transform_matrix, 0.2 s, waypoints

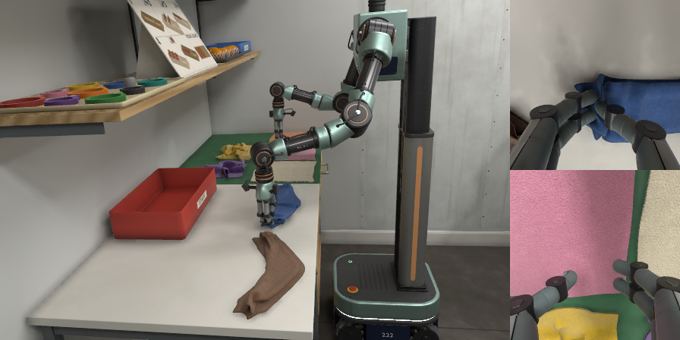R 483 -233 107, 0 0 -100, -1 100 0, 40, tips 0 -29 146, 12 28 147, -12 28 147. L 441 522 19, -2 -8 -100, -29 -95 8, 0, tips 0 9 146, 12 -5 147, -12 -5 147. Base. Camera 234 1766 630, 18 -93 -32, -98 -17 -7
right matrix: -1.000 -0.009 -0.001 0.483 -0.009 1.000 0.000 -0.233 0.001 0.000 -1.000 0.107; gripper: 0.040; thumb: 0.000 -0.029 0.146; index: 0.012 0.028 0.147; middle: -0.012 0.028 0.147
left matrix: 0.956 -0.292 -0.025 0.441 -0.293 -0.953 -0.081 0.522 0.000 0.085 -0.996 0.019; gripper: 0.000; thumb: 0.000 0.009 0.146; index: 0.012 -0.005 0.147; middle: -0.012 -0.005 0.147
base: 0.000 0.000 0.000

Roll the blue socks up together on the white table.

right matrix: -1.000 -0.009 -0.001 0.483 -0.009 1.000 0.001 -0.234 0.001 0.001 -1.000 0.107; gripper: 0.039; index: 0.012 0.028 0.146; middle: -0.012 0.028 0.146
left matrix: 0.956 -0.292 -0.018 0.439 -0.292 -0.954 -0.066 0.521 0.002 0.068 -0.998 0.019; thumb: 0.000 -0.008 0.138; index: 0.012 0.005 0.142; middle: -0.012 0.006 0.142
